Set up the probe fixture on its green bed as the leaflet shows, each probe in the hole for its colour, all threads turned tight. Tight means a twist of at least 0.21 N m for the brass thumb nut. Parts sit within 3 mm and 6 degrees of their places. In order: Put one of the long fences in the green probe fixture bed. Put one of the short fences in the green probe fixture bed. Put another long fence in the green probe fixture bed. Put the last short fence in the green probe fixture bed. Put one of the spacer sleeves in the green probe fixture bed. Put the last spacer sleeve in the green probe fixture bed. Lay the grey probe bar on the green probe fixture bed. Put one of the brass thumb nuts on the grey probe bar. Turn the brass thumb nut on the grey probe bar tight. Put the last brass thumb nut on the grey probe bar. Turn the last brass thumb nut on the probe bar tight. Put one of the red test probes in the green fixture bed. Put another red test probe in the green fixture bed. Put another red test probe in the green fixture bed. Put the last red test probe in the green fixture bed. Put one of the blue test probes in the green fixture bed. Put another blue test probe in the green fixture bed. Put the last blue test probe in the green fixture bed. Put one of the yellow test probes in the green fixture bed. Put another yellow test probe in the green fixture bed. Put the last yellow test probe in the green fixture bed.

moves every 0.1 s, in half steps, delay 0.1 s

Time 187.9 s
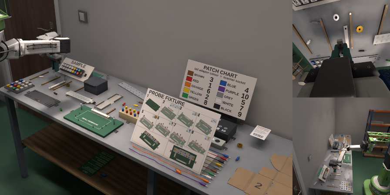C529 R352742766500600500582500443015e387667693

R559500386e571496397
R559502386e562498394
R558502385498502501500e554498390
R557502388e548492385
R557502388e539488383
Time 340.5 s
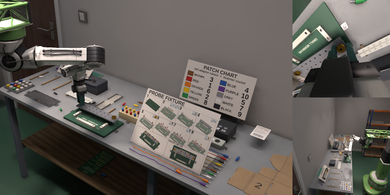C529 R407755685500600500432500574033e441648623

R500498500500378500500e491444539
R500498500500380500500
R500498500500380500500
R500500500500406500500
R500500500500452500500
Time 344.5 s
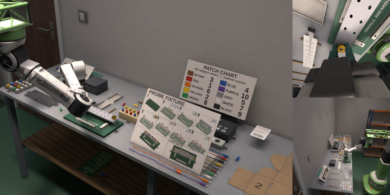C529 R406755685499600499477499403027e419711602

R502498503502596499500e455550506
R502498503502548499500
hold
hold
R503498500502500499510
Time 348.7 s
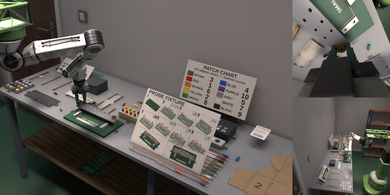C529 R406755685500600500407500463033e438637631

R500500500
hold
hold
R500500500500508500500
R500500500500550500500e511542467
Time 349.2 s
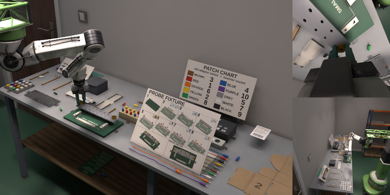C529 R406755685500600500407500463027e438637631

R500500500500594500500
R500500500500618500500
R500500500501622502500
R498500501501622502500
R498500501500622500500
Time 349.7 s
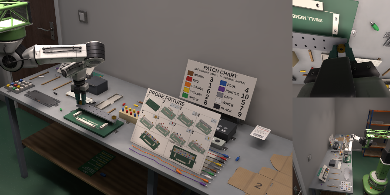C529 R407755685500600500419500559027e441652620

R498500501500622500500
R498500501501622502500
R498500501501622502500
R498500501502622499500e493554473
R498500501502622499500
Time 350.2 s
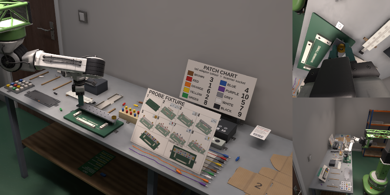C529 R407755685500600500506500600027e440667612

R500500503503622500500
R500500503503622500500
R500500503503620500500e480560480
R500500503503622500500
R500500503503622500500
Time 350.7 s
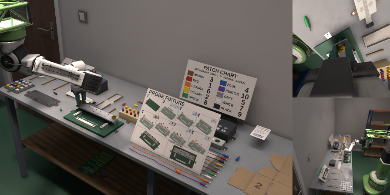C529 R407755685500600499592500539026e435683605

R501500504502618499500e478552486
R501500504502612499500e483538493
R501500504502614499500
R501500504502620499500
R501500504502622499500e461566491
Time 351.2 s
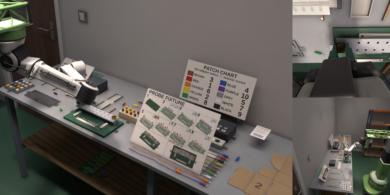C529 R406756685500600499571500430026e428698602

R502500503502622499500
R502500503502622499500
R502500503502622499500e447566502
R502500503502622499500
R502500503502618499500e441562508
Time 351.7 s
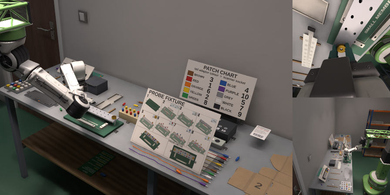C529 R406756685500600499480499402026e415715602

R502500503502582499500
R502500503502536499500
hold
hold
R502500503502498499510
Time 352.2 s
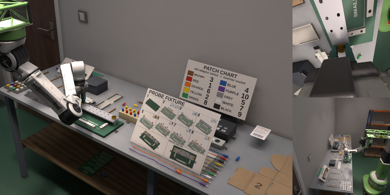C529 R406756685500600499437499423026e409721603

R502500503502498499507
hold
R501500502
R500498500500496500500
R500498500500460500500
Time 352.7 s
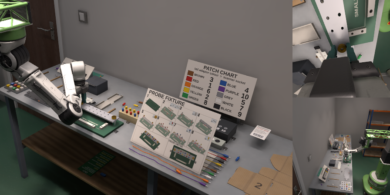C529 R406756685500600500440500420033e410720603

R500500500500414500500e549452489
R499500498500388500500
R500498500500382500500e559432492
R500498500500380500500
R500500500500380500500e548432502
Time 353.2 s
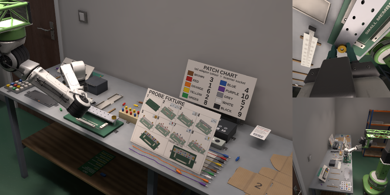C529 R407756685500600500537500407033e423705602

R497500500500380500500
R499498498500382500500
R500498500500382500500e537434510
R500500500500380500500
R500500500500380500500
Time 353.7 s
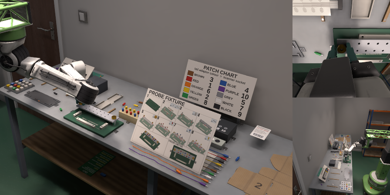C529 R406756685500600500599500490033e433688604

R500498500500380500500
R500498500500380500500e522434521
R500500500500382500500
R500500500500382500500
R499500498500380500500
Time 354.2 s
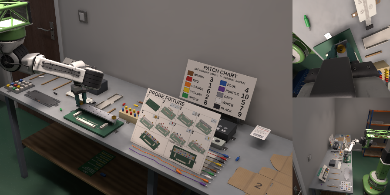C529 R406756685500600500555500583033e439672610

R499498498500380500500
R500498500500380500500e510438530
R500498500500380500500
R500500500500382500500
R500500500500382500500
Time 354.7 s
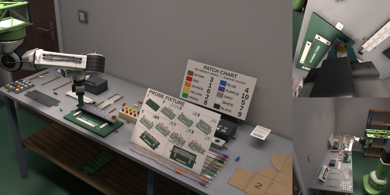C529 R406756685500600500452500588033e441657617

R500498500502380499500e499444533
R499498498502380499500
R499500498500384500500
R500500500500420500500
R502498499500466500500
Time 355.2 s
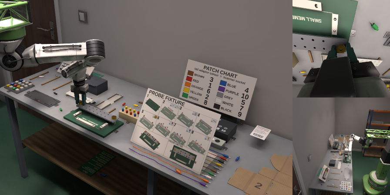C529 R406756685500600500402500519033e440645625

R500498500
hold
hold
hold
R500500500500500500467
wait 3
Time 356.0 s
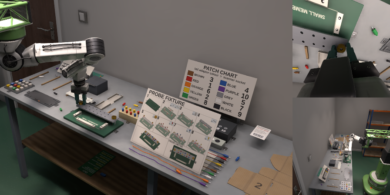C529 R406756685500600500401500516031e440644626

hold
hold
R499500498500518500500
R499500498500560500500
R499500498500596500500
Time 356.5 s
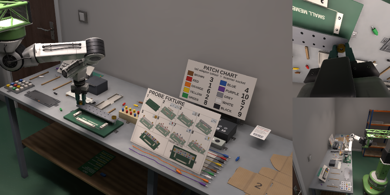C529 R407756685500600500406500534027e440647624

R499500498500612500500
R497500500500614500500e502548472
R497500500500614500500
R498500501501616502500
R498500501501616502500
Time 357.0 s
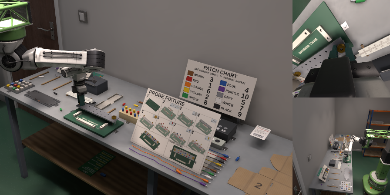C529 R407756685500600500480500598027e441660615

R497500502501614502500e494550475
R497500502501614502500
R497500502501616502500
R498500504501616502500
R498500504501614502500
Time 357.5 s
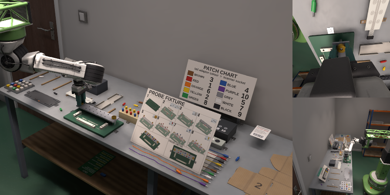C529 R407756685500600500575500567027e438674608

R498500504503614500500
R501500502502616499500e480556480
R500500500500616500500
R500500500500610500500
R500500500501590502500
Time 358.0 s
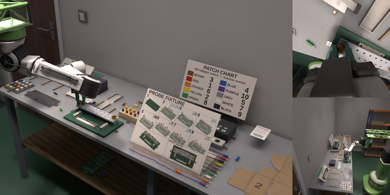C529 R406756685500600500598500482027e433689604

R500500500501568502500
R500500500500558500500e485528496
R500500500500558500500
R498500501501556502500
R497500500501546502500
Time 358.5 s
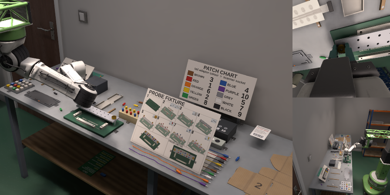C529 R407756685501600500571500430026e428698602

R497500500500530500500
R498500501
hold
hold
R498500501501524502500e496508501
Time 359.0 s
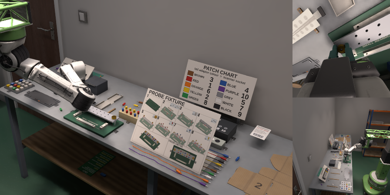C529 R407756685501600500559500419026e427700602

R498500501501546502500
R498500501501556502500
R498500501500556500500e480528500
R498500501500556500500e496506501
R500500503501556502500e500500500
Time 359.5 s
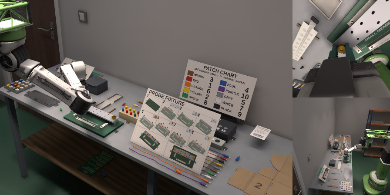C529 R407756685500600500523500403027e424705601

R498500501501554502500e498502501
R497500502501550502500e504494502
R497500502500534500500
R500500503
hold
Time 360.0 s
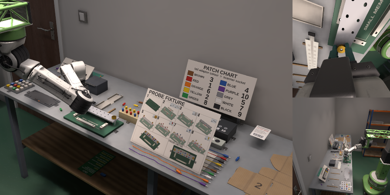C529 R407756685500600499485499401026e424704602

hold
R500500503503502500510
hold
hold
hold
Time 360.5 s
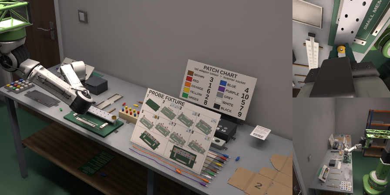C529 R407756685500600500484500401034e424704601

R498500501500502500500
hold
hold
hold
R500484500e508488501
R500472500
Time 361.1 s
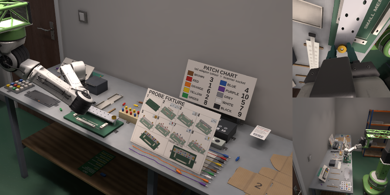C529 R406755685500600500483500401036e425703602

R500476500
hold
hold
hold
R515486494500492500485
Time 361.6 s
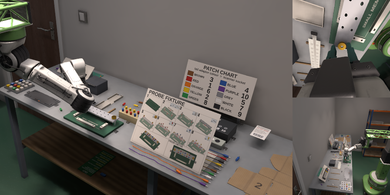C529 R406752685500600500484500401036e426702602

R535476490500484500500
R569480482500470500500
R594492476500456500500
R610498472500450500500e521444460
R610500472500450500500e521442468
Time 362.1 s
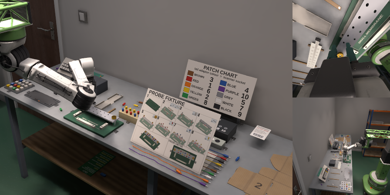C529 R425749681500600500514500401023e430692595

R613500472499448498500
R613498472500448497500
R612498470502448499500
R610498472500448500500
R607498474500450500500e514460502
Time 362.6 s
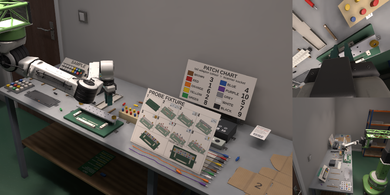C529 R455749673500600500557500418021e434681590

R601500476499452498500
R587500477499458498500
R569500482502468499500
R539510489502482499500
R516518495499492498500
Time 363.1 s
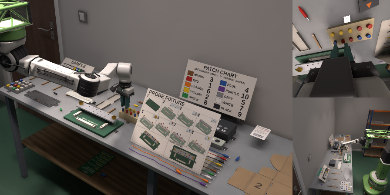C529 R476749668500600501580501440021e436676593

R503514500
hold
hold
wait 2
R500516500
R500532503
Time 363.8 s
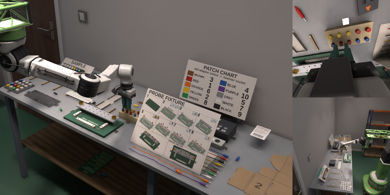C529 R476751668500600500581500441021e436677594

R500536503e496516508
R501524502e497506502
R500512500
hold
hold
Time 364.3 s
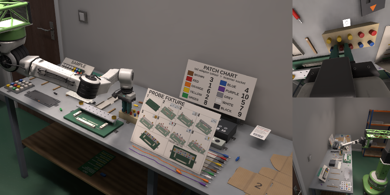C529 R476758668500600500581500441021e435679595

hold
R500500500500498500479
hold
hold
hold
hold
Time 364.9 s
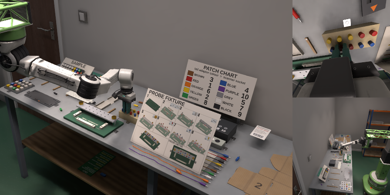C529 R476758668500600500581500442012e435679595

hold
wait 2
R500472500
R497442500
R490412500e509454481
R474402502e507448475
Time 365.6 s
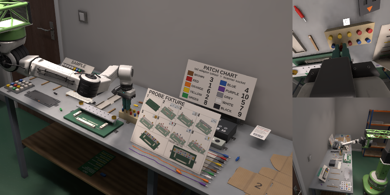C529 R475748668500600500581500442011e436674593

R435430505e500468470
R398470510501500502500e494494472
R379494511e491510474
R375500512e491514481
R373504513e494518495
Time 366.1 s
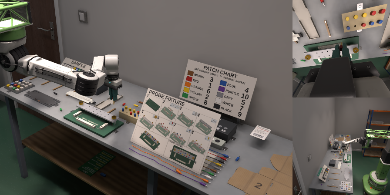C529 R447738671501600501581500442011e435672586

R378500512e496518501
R379500511e497520510
R387502511e499522516
R405510509
R430518506
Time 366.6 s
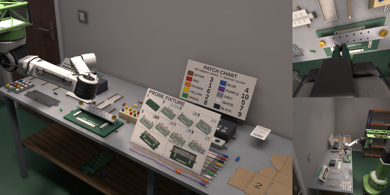C529 R419740674500600500581500442011e435677588

R461526504
R487528502
R498518501
hold
hold
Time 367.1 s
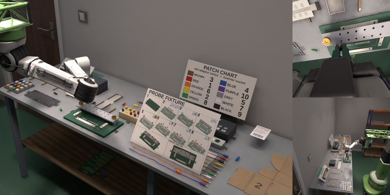C529 R416744674500600500581500442011e434681590

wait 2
R500514497
R500528497
R500538500
R500542500
R500538500
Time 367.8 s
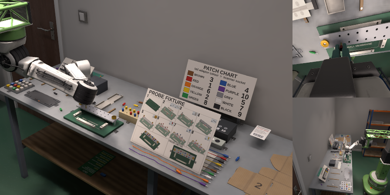C529 R416751674500600500581500442011e432685590

R499530498
R499516498
hold
hold
R500500500500502500510
hold
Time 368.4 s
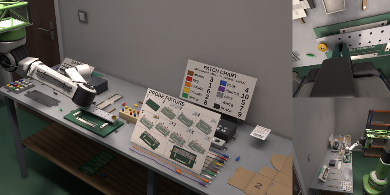C529 R416755674500600501581500441011e431688590

R500500500500500500500
hold
hold
hold
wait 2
R503474500e508480501
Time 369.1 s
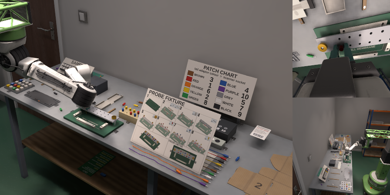C529 R416756674500600500581500441021e431688590

R513450498e513464498
R546452491
R584468486
R609484483
R616494483
